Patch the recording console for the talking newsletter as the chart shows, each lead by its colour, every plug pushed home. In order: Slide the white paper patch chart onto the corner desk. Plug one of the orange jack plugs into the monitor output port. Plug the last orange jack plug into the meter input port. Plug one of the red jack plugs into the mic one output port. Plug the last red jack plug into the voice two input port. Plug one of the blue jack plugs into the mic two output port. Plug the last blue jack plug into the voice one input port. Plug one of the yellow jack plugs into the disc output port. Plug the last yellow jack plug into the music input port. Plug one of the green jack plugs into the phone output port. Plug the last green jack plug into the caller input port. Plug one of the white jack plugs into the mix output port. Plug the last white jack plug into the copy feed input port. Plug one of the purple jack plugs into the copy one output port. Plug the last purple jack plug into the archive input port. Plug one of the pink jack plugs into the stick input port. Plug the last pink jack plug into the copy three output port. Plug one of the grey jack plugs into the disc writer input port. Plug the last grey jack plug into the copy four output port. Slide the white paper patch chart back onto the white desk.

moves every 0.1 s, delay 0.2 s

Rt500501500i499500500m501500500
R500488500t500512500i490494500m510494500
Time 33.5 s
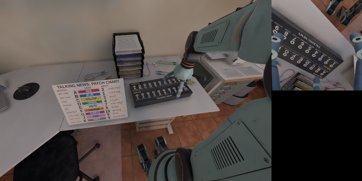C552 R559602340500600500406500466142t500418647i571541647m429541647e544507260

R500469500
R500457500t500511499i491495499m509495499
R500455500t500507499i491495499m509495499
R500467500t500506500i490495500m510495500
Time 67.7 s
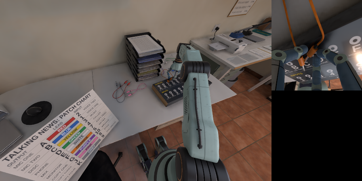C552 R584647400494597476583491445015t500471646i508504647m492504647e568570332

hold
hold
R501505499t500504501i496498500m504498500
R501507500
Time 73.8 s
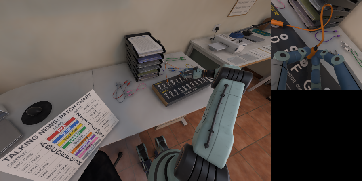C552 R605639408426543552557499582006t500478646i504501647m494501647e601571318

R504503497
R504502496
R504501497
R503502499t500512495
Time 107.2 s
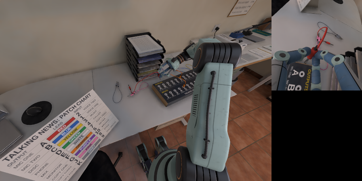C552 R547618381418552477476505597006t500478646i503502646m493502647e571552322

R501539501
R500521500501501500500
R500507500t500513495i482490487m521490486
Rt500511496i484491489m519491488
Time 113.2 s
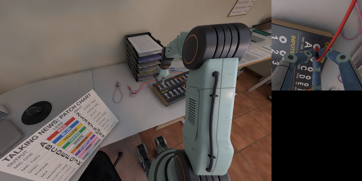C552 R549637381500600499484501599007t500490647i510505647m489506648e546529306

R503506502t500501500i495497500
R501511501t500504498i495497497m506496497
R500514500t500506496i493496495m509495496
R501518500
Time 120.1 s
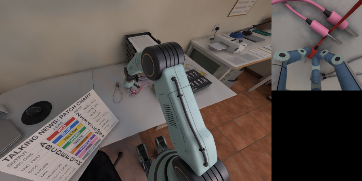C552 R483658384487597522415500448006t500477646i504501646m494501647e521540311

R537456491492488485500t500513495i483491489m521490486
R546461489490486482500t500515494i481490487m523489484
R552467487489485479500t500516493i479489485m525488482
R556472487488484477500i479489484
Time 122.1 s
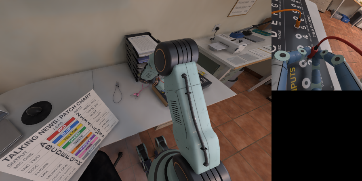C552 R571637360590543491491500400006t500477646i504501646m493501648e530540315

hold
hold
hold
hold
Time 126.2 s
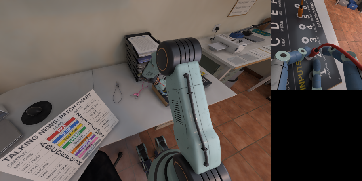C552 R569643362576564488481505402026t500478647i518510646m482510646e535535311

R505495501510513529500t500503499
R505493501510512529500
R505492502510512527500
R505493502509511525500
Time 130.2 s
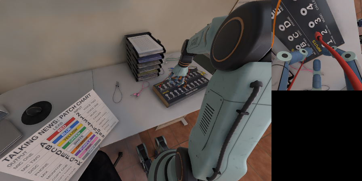C552 R567615364500600499445499416024t500481646i518510646m483510646e549515287

R434507502497490503500
R432514501496489503500
R433517502495488504500
R433518502495488503500
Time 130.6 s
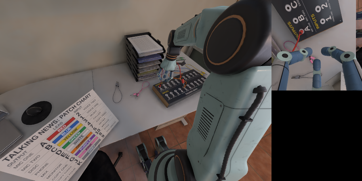C552 R541612365497600493457493410023t500481646i517509647m484510646e543517289

R434518502496488503500
R432518502496487503500
R432518502496488502500
R433517502496488501500
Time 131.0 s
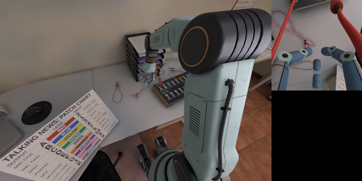C552 R512620366495599485475485404023t500481646i517509647m484510646e533524298

R435518501496489501500
R435519501497490500500
R435521502498490500500
R440522502498492501500
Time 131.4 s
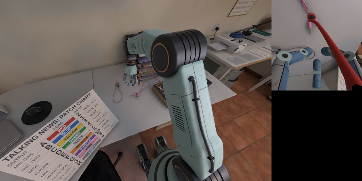C552 R483627366498598478492478403023t500481646i517509647m484510646e519537308

R452523501498495501500
R468522500499497500500
R483514500
hold
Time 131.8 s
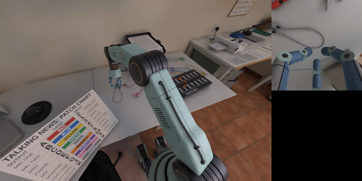C552 R460636366501597475503475403023t500481646i517509647m484510646e506553314

hold
R501500501
hold
hold
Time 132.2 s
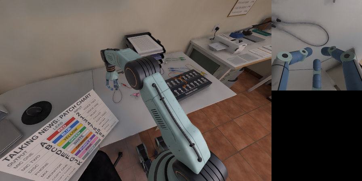C552 R457639367501597475503475403023t500481646i517509647m484510646e505555314

R501498501
R503488505501502501500
R505480511503505501500
R511487523506513502500
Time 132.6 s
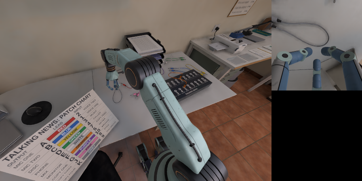C552 R457638367501597476503476403023t500481646i517509647m484510646e506554314

R516499533510521504500
R517507535512525506500
R516512533512527506500
R516515533512527506500
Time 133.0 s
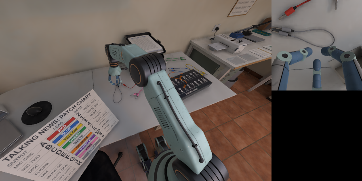C552 R462634378492599487481486403023t500481646i517509647m484510646e512549314

R516519532512525506500
R513522526510520505500
R509522518506513504500
R504514509503506502500
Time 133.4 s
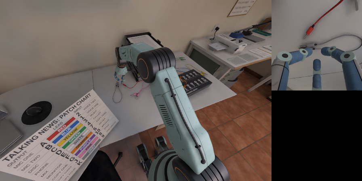C552 R469641393482598509446498416023t500481646i517509647m484510646e517548316

R501505503
hold
hold
Rt500489500i491495500m509494500
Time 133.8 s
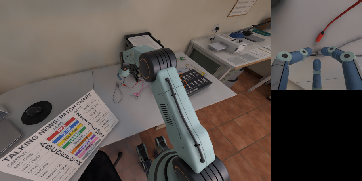C552 R471646397481597514439500421023t500481646i517509647m484510646e518549317

hold
Ri491495500
hold
Rm502499500
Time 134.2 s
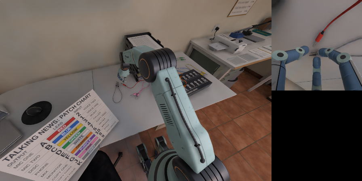C552 R470646397481597514439500421018t500471646i510505647m491505647e518549317

hold
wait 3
R502517495501500501500
R503533491
R501539493
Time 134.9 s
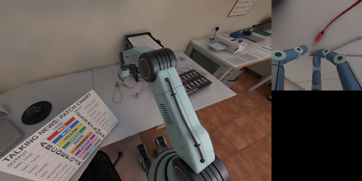C552 R470647397480597515439500421016t500470646i508504647m493504647e518549317

R498537497501499500500
R498522499
hold
Ri502502502
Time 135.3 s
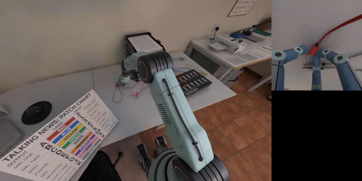C552 R471662394480597516440501420014t500470646i506503646m492504647e516554319

Rt500500501i504503503
R500504499t500504500i498499501m505498499
R500505500
R500506500t500505500
Rt500505500
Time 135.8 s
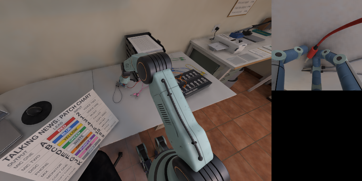C552 R470662394480597517440501420013t500471647i505503646m492504648e516554319

Rt500505500
Rt500505500
Rt500506500
Rt500504499i497498498m508497496
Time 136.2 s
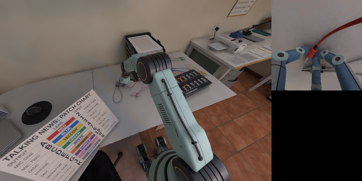C552 R470662395480597517440501420011t500474647i504502646m492503648e516554319

Rt500510496i489493493m516492491
Rt500516493i481489486m523488484
R499505499498500501500t500518492i479488484m525488482
R499500499m524488482
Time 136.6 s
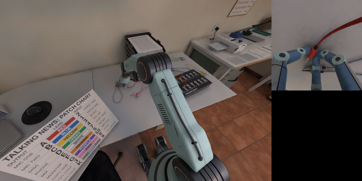C552 R471663395480596517440502420008t500476646i504501646m493502648e516554319

R499494499
R500486499
R500481500t500511495i485493490m518492488
R500483500
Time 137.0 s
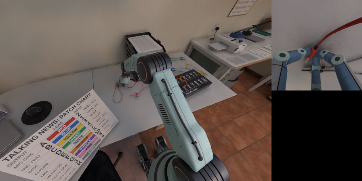C552 R470661394480597516440500420006t500477646i504501646m493501647e517552318

R500486500
R500492500
hold
R500500500
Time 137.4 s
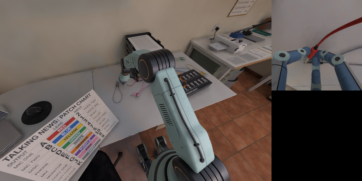C552 R470654394479597516440500420007t500477646i504501646m493501647e517549317

hold
R501498499
R508487494
R516475487500499499500
R527466478498497494500t500512495i484492489m519491487
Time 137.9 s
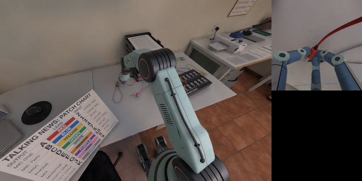C552 R472652393479597515440500420007t500477646i504501646m493501647e518547315

R537463472495495488500
R546465472493494483500t500514494i482491487m521490485
R553468474491493480500t500515493i480490485m523489483
R557473478490492478500t500516492i479489484m524489482
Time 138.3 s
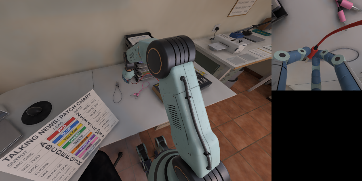C552 R488637382493599509445504416007t500477646i504501646m493501647e524533306

R560476481490492477500t500516493
R561478483490492475500
R561481484490491474500
R563482485490491473500
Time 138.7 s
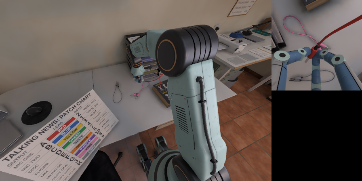C552 R514626373525597497458508410006t500477646i504501646m494501647e528528301

R563483485490491473500
R564485485490491474500
R565488486492492475500
R565495485493492476500
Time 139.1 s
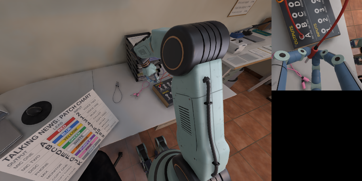C552 R543618366560580490474507404006t500477646i504501646m494501647e531526300

R562505486493492478500m524490483
R548526490494492480500i479493486
R531545494496493483500t500497504i500505502m503505501
R514548497498495488500
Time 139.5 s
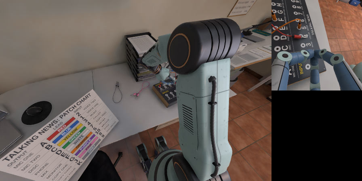C552 R569621360582556491487504401002t500486643i504497645m494497646e533527303

R504540499499497494500t500498503
R500524499t500503501
R500508500t500505500
Rt500505500
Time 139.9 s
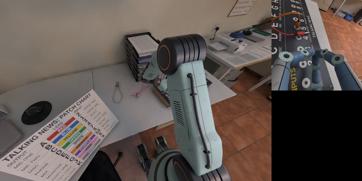C552 R573637359589546494492503400004t500484646i506501647m493502648e531537312

Rt500505500
Rt500505500
Rt500503500i499502499m501501498
Rt500490500i512508499m489508498
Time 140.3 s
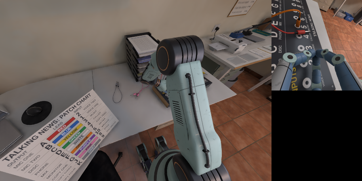C552 R573637359589546494492503400000t500489647i506502647m493503648e531538312

R500499500t500486499i514509499m486509498
Rt500487500
Ri508505500m492504500
R500494500t500498500
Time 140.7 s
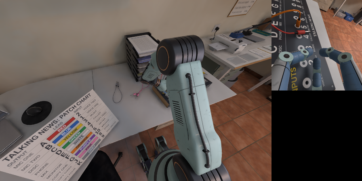C552 R573637359588546494492503400026t500478646i517510646m482510646e531537312

R500485500
R500476500
R500471500
R500471500
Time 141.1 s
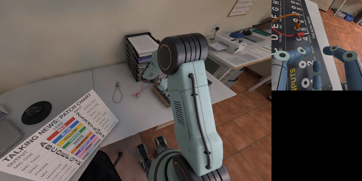C552 R573631359588546494492503400032t500476647i521512646m479512646e532534309

R500474500
R500482500
hold
hold
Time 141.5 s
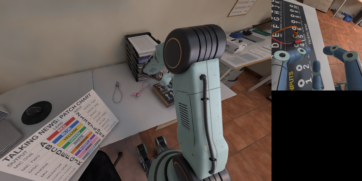C552 R573620359588547495492503400032t500476646i521512646m479512646e533528303

R500498500t500501500i499500500m501500500
R500485500503503500500t500503499i496498499m504498499
R500472500508507501500t500514495i483490492m517491492
R501468499515513503500t500503499i496497499m504498499
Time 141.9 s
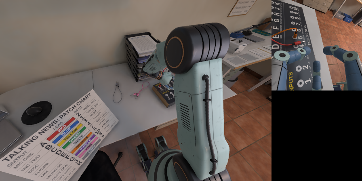C552 R573617359588546494491505401030t500477646i520512646m480512646e534527302

R502468499521519504500t500513494i484490491m516491491
R502471498524521503500t500495503i506503504m494503504
R503474497525521502500t500506498i493496497m507496497
R504477496525521502500t500493504i509506506m491505506
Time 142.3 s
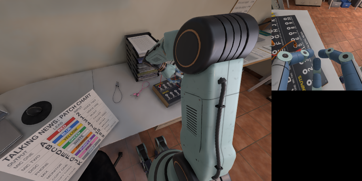C552 R573603358583554487465532412004t500488642i508504641m492505641e537521295

R505480495525521501500
R507483492525522501500t500494503i508505504
R509486490524522501500
R512490490523523501500
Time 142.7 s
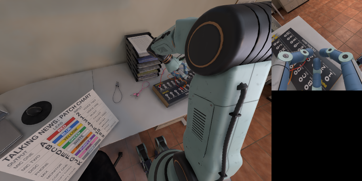C552 R575594355577562483440559446020t500482646i515509646m485509646e540517289

R515495493522524501500
R517498500522525501500
R517499507521525501500
R516500512521525501500
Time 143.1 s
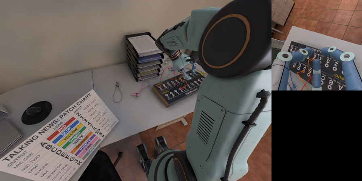C552 R581592353569570479428569493022t500481647i517510647m484509647e543515285

R515501514520525501500
R513501515520526501500
R512501516520527500500
R512503516519527500500
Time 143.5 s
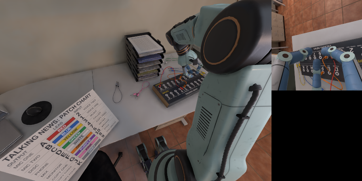C552 R588592358559578477434562542023t500481647i517510647m484509647e546517290

R511505515517527500500
R511507515517528500500
R511510514516528500500
R509513512515529500500
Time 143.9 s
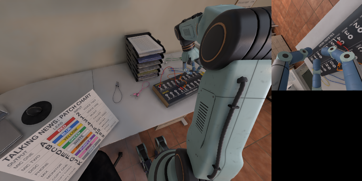C552 R593594365548584476461545580023t500481647i517510647m484509647e550521296

R508516510514530500500
R507518508514529500500
R506520507515529499500
R504521505515529499500
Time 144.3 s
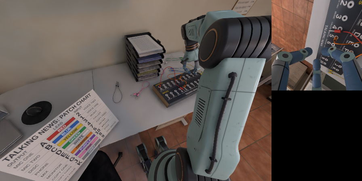C552 R596601370537590476501526597023t500481647i517510647m484509647e554525302

R503522503514530499500
R502524502514530500500
R502526501514530500500
R501529500514530500500
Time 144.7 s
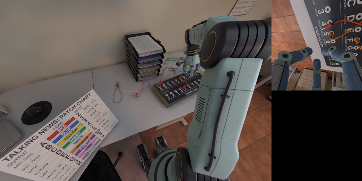C552 R597612372528594480545505589023t500481647i517510647m484509647e557527304

R500532500512527500500
R500534499507517500500
R500533499503506500500
R500521500
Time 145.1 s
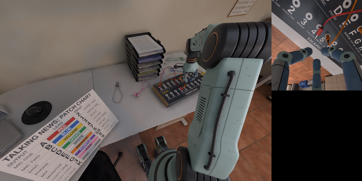C552 R597625372522596486575492566023t500481647i517510647m484509647e559528305

R500507500
hold
hold
Rt500489500i492495500m508495500
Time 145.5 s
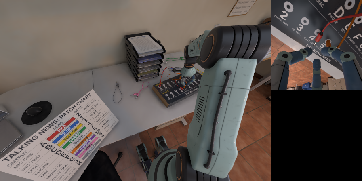C552 R597631372522597487575491565023t500481647i517510647m484509647e559529307

Ri491494500m509495500
Ri491495500
hold
hold
Rm501499500
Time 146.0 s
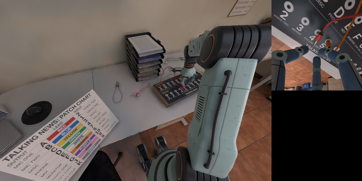C552 R597631372522597487575491566017t500470647i509505647m492505647e559529306

hold
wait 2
R502516505502502502500
R503533510504504503500
R505539508503503502500
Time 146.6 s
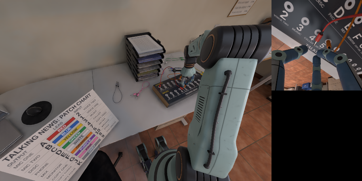C552 R598634373521597488576492564016t500470647i508504647m492504647e560531308

R504536504503502502500
R503522501
R501507500
Rt500498501i499500499
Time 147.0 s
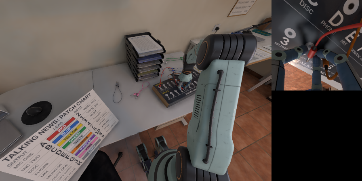C552 R599647375517598491579492561015t500471646i507504647m492504647e563536313

Rt500497502i499499499
Rt500503501i495497500m505497500
Ri496498500
Rt500503501i495498500m506497499
Rt500504500i494497499m507497498
